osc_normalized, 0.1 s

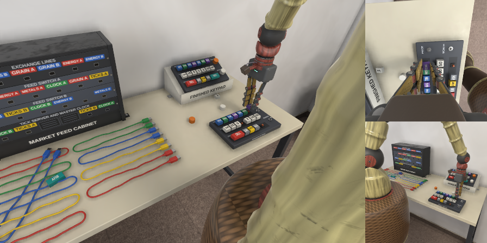R 538 -215 71, 0 0 -100, -97 -23 0, 21. Base. Camera -57 274 570, 72 -24 -65, -29 -96 3

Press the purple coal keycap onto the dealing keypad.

[0.002, 0.004, 0.000, 0.000, 0.000, 0.000, 0.76, 0.000, 0.000, 0.000]
